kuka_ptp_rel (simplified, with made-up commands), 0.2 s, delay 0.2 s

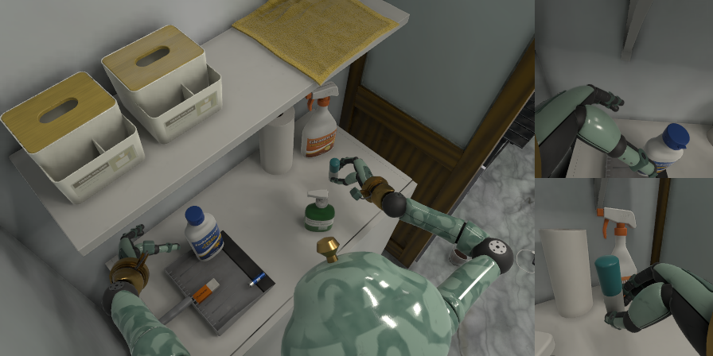R joints 97 92 74 113 27 31 -62, 473 -359 133, 65 39 -66, 65 -72 22, 20, tips 14 21 105, 18 53 106, 4 53 105. L joints 159 -3 -8 101 77 -30 -16, 500 108 254, 24 -75 -62, -88 -43 18, 81, tips 13 10 103, 18 -89 104, 3 -90 105. Torso joints 620. Camera 61 116 1014, 47 -30 -83, -56 -83 -2

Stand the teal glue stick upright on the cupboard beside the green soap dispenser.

R: PTP_REL {A1 -1.73, A2 -0.23, A3 -3.70, A4 -1.12, A5 -4.66, A6 -0.30, A7 9.91}
R: GRIP(5.1)
R: SET_thumb({thumb_x -1.7, thumb_y -0.1, thumb_z 0.1})
L: PTP_REL {A1 -0.05, A2 0.00, A3 -0.01, A4 -0.05, A5 -0.01, A6 -0.01, A7 0.02}
